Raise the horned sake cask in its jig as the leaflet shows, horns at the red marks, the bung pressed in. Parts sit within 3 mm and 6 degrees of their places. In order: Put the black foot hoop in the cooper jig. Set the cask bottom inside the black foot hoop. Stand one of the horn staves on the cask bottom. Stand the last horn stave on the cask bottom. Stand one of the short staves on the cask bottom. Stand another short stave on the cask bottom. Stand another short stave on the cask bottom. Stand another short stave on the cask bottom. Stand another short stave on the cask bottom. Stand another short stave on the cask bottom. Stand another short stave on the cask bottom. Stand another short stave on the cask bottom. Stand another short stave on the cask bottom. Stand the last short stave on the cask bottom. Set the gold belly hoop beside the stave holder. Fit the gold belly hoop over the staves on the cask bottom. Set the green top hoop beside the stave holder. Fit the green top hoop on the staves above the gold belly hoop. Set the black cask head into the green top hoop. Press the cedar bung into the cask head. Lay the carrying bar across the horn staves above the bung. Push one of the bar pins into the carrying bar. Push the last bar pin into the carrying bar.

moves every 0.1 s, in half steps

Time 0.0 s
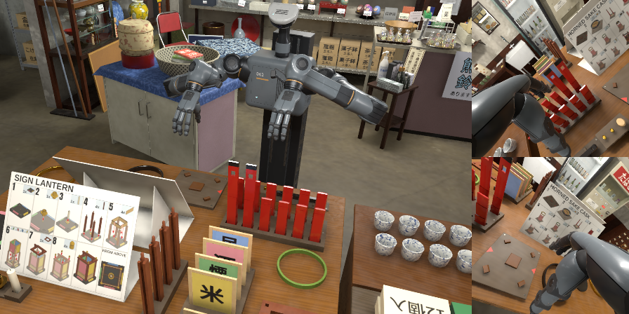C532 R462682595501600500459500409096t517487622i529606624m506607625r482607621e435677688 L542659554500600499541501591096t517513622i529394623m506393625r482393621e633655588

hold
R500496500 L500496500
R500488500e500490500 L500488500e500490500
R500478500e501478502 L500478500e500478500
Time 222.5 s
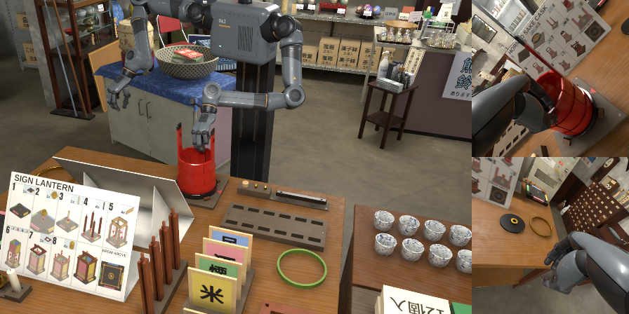C532 R379689653500600500426500433016t517530623i525564625m506563625r487540567e391596749 L472700586509599489536507593001t516463623i524444624m506445625r486457557e565665636

Lt502481493i499511496m500510495
Lt500495499i500503499m500502499
Lt500501500i500499500m500499500
Lt500501500i500498500m500499500
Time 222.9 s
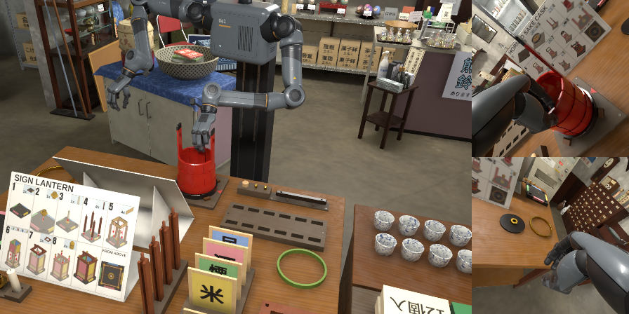C532 R379689653500600500426500433016t517530623i525564625m506563625r487540567e392596749 L472699586509599489536507593005t516465623i524443625m506444625r486457557e565665636

Lt500501500i500498500m500498500
Lt500502500i500498500m500498500
Lt500505500i500495500m500493500r500501502
Lr500502506
Lt500503500r500503507
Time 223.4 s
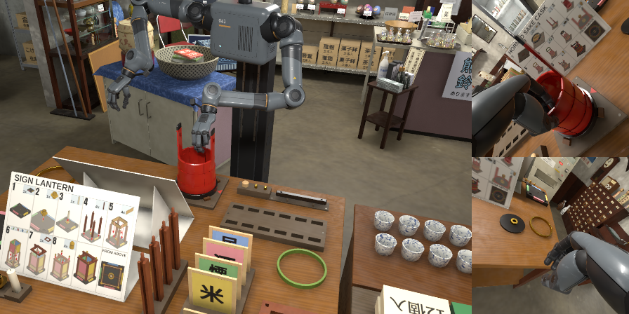C532 R379689653500600500426500433016t517530623i525564625m506563625r487540567e392596749 L472700586509599489536507593014t516469623i525438625m506438625r487458559e565665636

Lm500499500r500501506
Lt501500500r500500504
Lr500500503
hold
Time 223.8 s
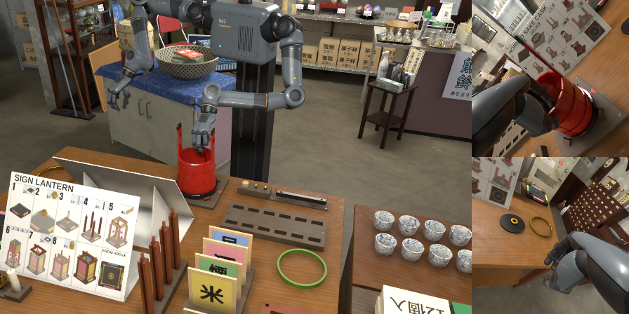C532 R379689653500600500426500433016t517530623i525564625m506563625r487540567e392596749 L472700586509599489536507593016t517470623i525437625m506437625r487460566e565665636

hold
R489486500500502500500 L501488502
R473470502500506500500 L499474503
R450444503500512500500 L496454502
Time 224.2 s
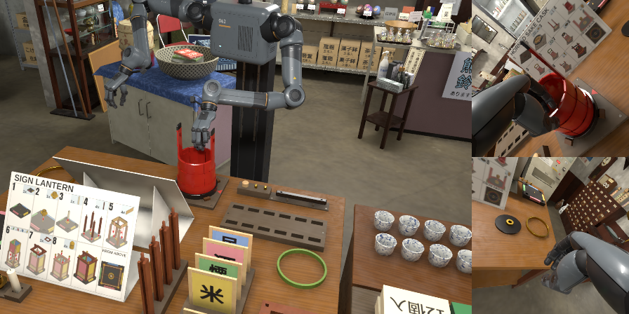C532 R375685653500600500424500435016t517530623i525564625m506563625r487540567e392594749 L472696587509599489536507593016t517470623i525437625m506437625r487460566e565664636

R431422505500518500500 L496434500
R420408505500520500500 L499412487
R416406506500520500500 L506398472500502500500
R417406504 L516392455503506503500e494468459
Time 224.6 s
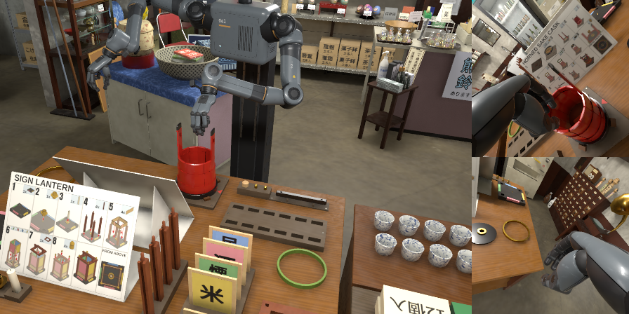C532 R357665654500600499416500446016t517530623i525564625m506563625r487540567e394586752 L473676583508599489537508593016t517470623i525437625m506437625r487460566e562662631

R424414503503504501500 L529394438507508506500e506464456
R445436503 L547406425512512508500
R466458501 L560422415515516511500
R483480501 L572442412513514510500
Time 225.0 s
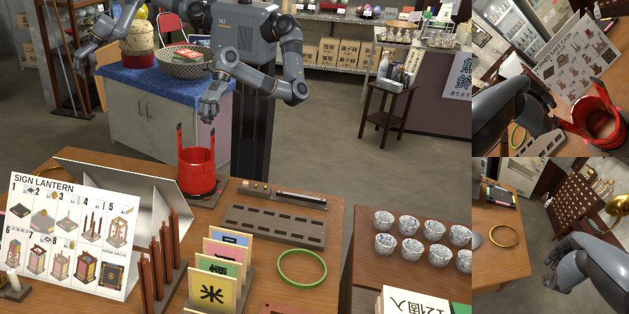C532 R346653655500600500415500447016t517530623i525564625m506563625r487540567e396583752 L483657566501600497545502589016t517470623i525437625m506437625r487460566e565654623

L574460418508506503500
L559476437
L537486459
L517494482
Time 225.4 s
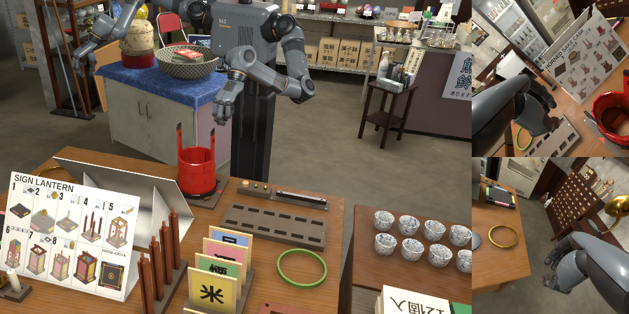C532 R346653654500600500415500447016t517530623i525564625m506563625r487540567e395583752 L494653554500600500547500588016t517470623i525437625m506437625r487460566e570650620

R499500503
hold
hold
hold
hold
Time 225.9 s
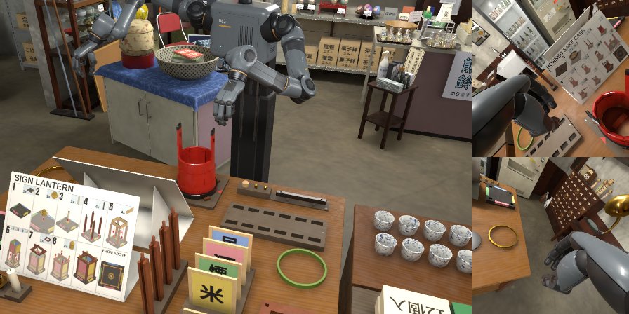C532 R346653655500600500415500447016t517530623i525564625m506563625r487540567e396583752 L494653554500600500547500589016t517470623i525437625m506437625r487460566e571650620

L500500500
R501500497
hold
R500498500
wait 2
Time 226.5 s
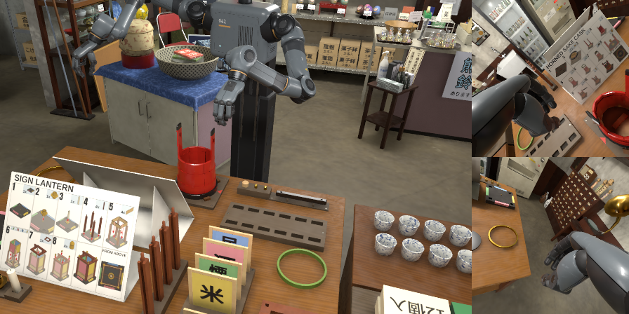C532 R346652655500600500415500447016t517530623i525564625m506563625r487540567e395583752 L494653554500600500547500589016t517470623i525437625m506437625r487460566e571650620

B500500502
B500500509
B500500520
R503500497 L504500499 B500500531
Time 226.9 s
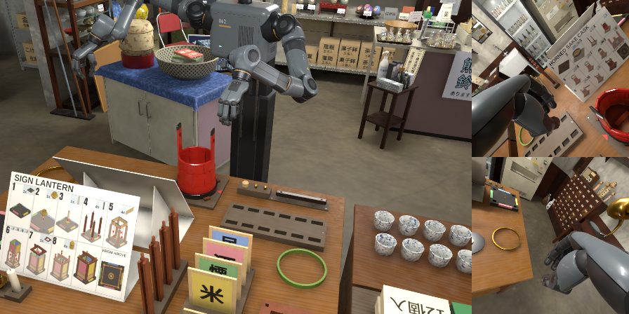C532 R348653649500600500417500444016t517530623i525564625m506563625r487540567e395583749 L500652554501600500543500590016t517470623i525437625m506437625r487460566e573650621

L506500498501500502500 B500500541
B500500549
R503498497 B500500557
L502500499 B500500563
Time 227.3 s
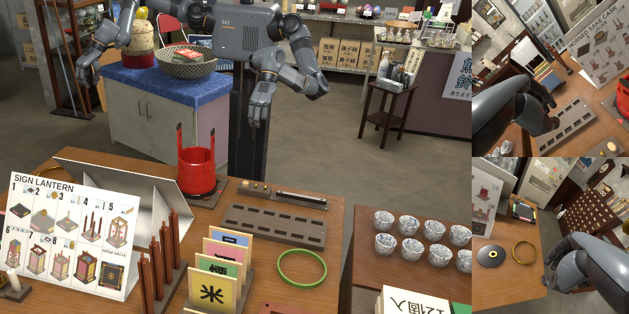C532 R362653622500600500427500432016t517530623i525564625m506563625r487540567e392583731 L526652553500600500529500596016t517470623i525437625m506437625r487460566e586650630

B500500569
L502500502 B500500574
B500500578
B501500580
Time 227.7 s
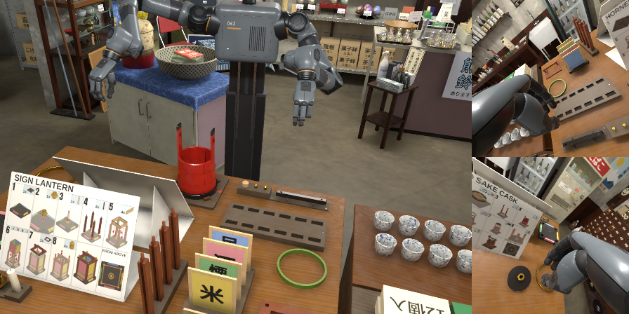C532 R387653590500600500444500417016t517530623i525564625m506563625r487540567e392583703 L563652559500600500507500600016t517470623i525437625m506437625r487460566e604650647

R502498500 L502500500 B501500581
B500500581
R500500500 B500500580
B500500576
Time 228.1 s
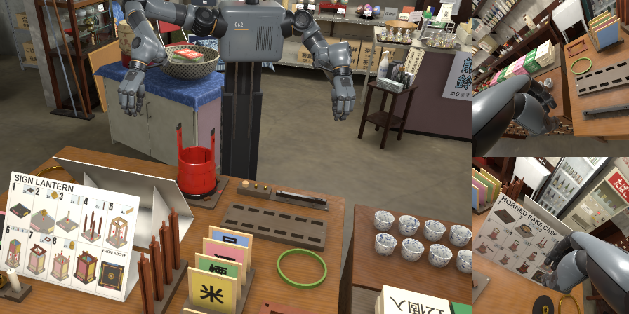C532 R422652562500600500465500406016t517530623i525564625m506563625r487540567e399583673 L600653574500600500483500599016t517470623i525437625m506437625r487460566e619650670

B500500572
B500500567
B501500560
R497500501 B501500551
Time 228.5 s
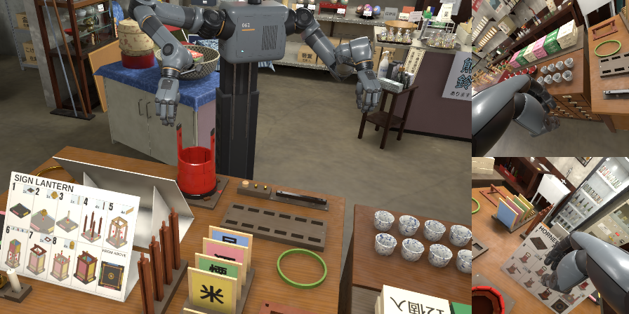C532 R454652546500600500484500401016t517530623i525564625m506563625r487540567e411583650 L627653592500600500464500593016t517470623i525437625m506437625r487460566e627650691

B500500543
B500500534
R496500503 L496498500 B500500524
B500500514
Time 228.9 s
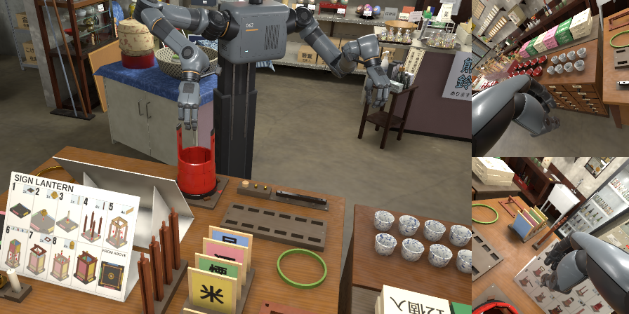C532 R470652541499600500494500400016t517530623i525564625m506563625r487540567e419583638 L638653603500600500456500590016t517470623i525437625m506437625r487460566e629650703

R494500501 L497500498
L497500498
hold
hold
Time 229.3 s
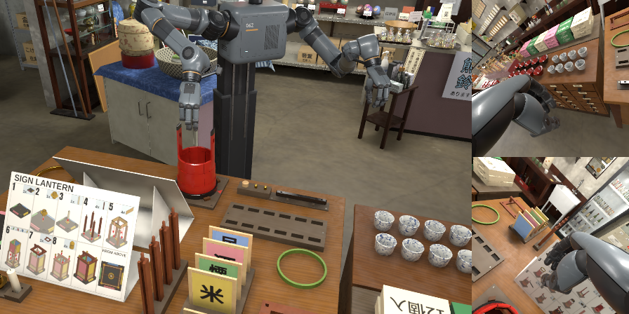C532 R470653541500600500494500400016t517530623i525564625m506563625r487540567e420583638 L638653603500600500455500589016t517470623i525437625m506437625r487460566e629650704

hold
hold
B502500500
B509500499
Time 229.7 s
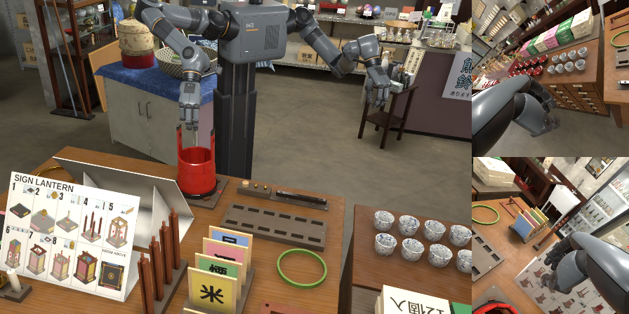C532 R470652541500600500494500400016t517530623i525564625m506563625r487540567e420583638 L638652603500600500455500589016t517470623i525437625m506437625r487460566e629650703

B521500498
B534500498
B544500498
B552500497
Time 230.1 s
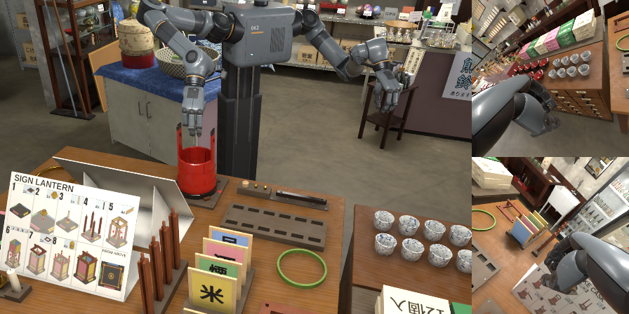C532 R475652527500600500493500400016t517530623i525564625m506563625r487540567e425583627 L644652587500600500456500590016t517470623i525437625m506437625r487460566e635650690

B558500496
B561500495
B559500495
B554500494
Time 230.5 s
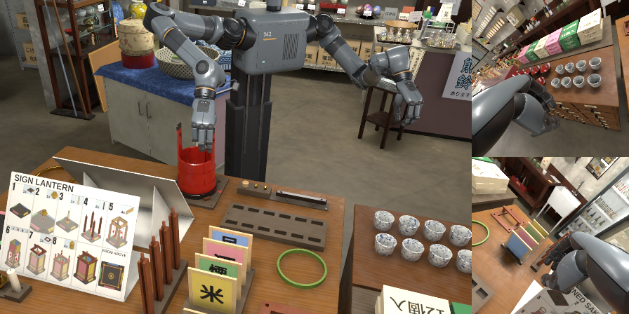C532 R484653504500600500491500400016t517530623i525564625m506563625r487540567e435583605 L654653562500600500457500590016t517470623i525437625m506437625r487460566e646650666

B547500495
B537500496
B525500498
B511500499
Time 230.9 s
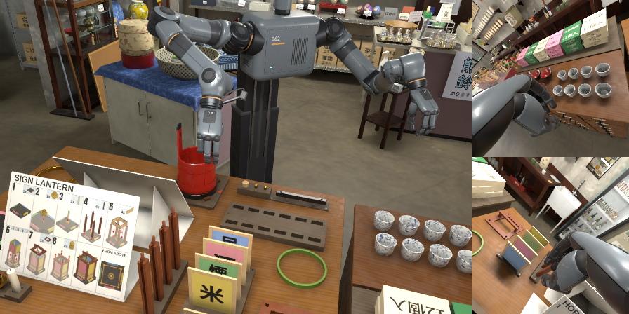C532 R489653491500600501490501400016t517530623i525564625m506563625r487540567e441583591 L659653547500600500458499591016t517470623i525437625m506437625r487460566e653650649

B502500495
B499500486
B500500472
R497502498 L497500496 B500500459
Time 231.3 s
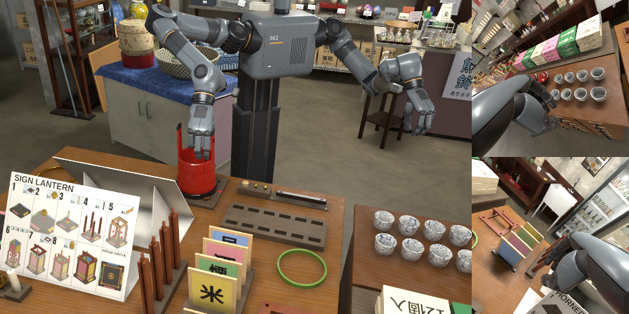C532 R479652496499600500485500401016t517530623i525564625m506563625r487540567e438583595 L652652543500600499463500593016t517470623i525437625m506437625r487460566e652650645

L496502491 B500500448
R495504497 B500500440
B500500434
L499498504 B500500428
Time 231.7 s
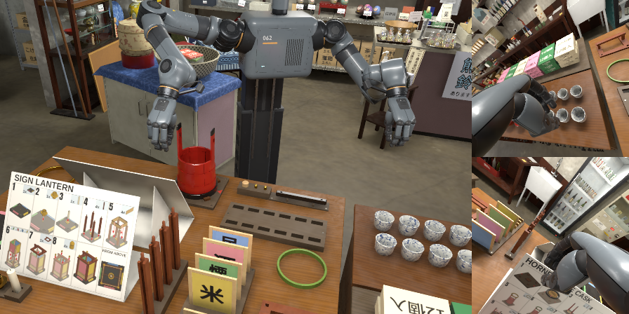C532 R448653510500600500467500405016t517530623i525564625m506563625r487540567e427583614 L626653524500600500481500598016t517470623i525437625m506437625r487460566e646650626

B500500424
R499498502 L500500500 B500500421
B500500422
B500500424
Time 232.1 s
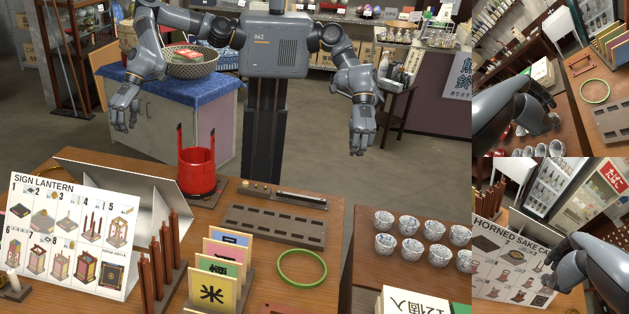C532 R414652536500600500446500416016t517530623i525564625m506563625r487540567e418583642 L591653508500600500504500600016t517470623i525437625m506437625r487460566e634650603

R500500502 B500500428
B500500434
B499500442
R504498498 B499500452
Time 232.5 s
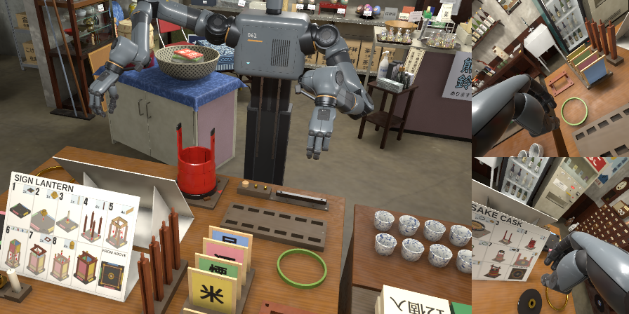C532 R391653564500600500431500427016t517530623i525564625m506563625r487540567e415583668 L559653503500600500523500597016t517470623i525437625m506437625r487460566e619650587

L504500500 B500500463
B501500475
R503500495 L504502499 B500500487
L506502499
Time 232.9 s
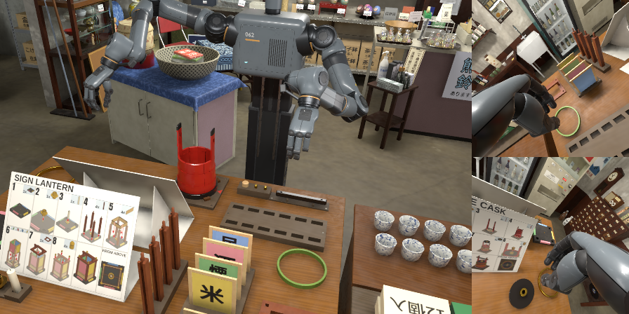C532 R385653574500600500427500432016t517530623i525564625m506563625r487540567e416583679 L549653502500600500530500596016t517470623i525437625m506437625r487460566e612650581

hold
hold
hold
hold
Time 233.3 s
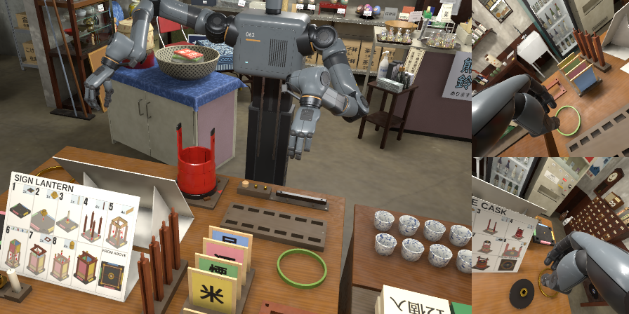C532 R385652573500600500427500432016t517530623i525564625m506563625r487540567e416583678 L550653502500600500529500596016t517470623i525437625m506437625r487460566e612650581

hold
E491501
E468505
E437509
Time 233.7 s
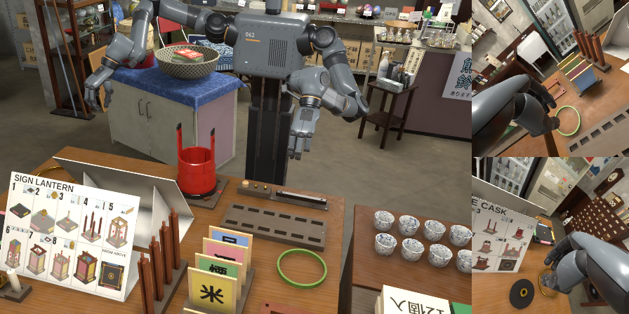C532 R385652573500600500427500432016t517530623i525564625m506563625r487540567e416583678 L550653502500600500529500596016t517470623i525437625m506437625r487460566e612650581

E413513
E408513
E427511
hold
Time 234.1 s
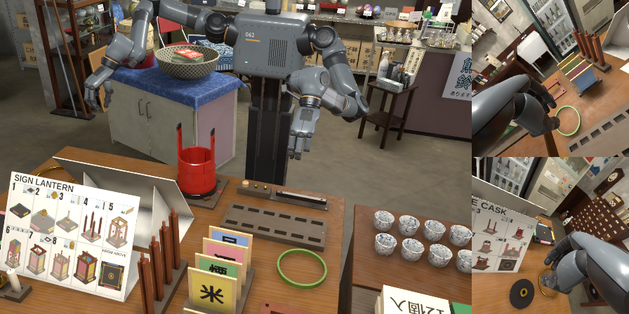C532 R385652573500600500427500432016t517530623i525564625m506563625r487540567e416583678 L549653502500600500529500596016t517470623i525437625m506437625r487460566e612650581

hold
hold
hold
hold
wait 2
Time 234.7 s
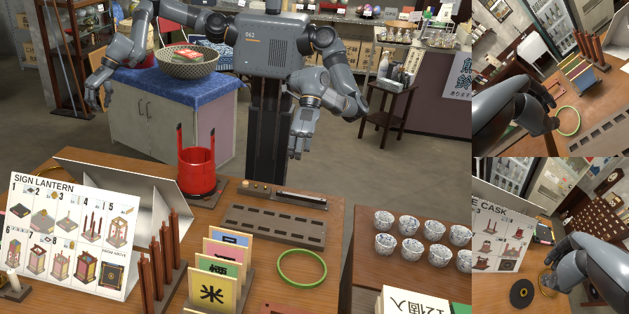C532 R385652573500600500427500432016t517530623i525564625m506563625r487540567e416583678 L549653502500600500529500596016t517470623i525437625m506437625r487460566e612650581

R486508496t500498500i500502500m500502500
R471522490500498500500
R445544482501494502500
R423562477504488505500
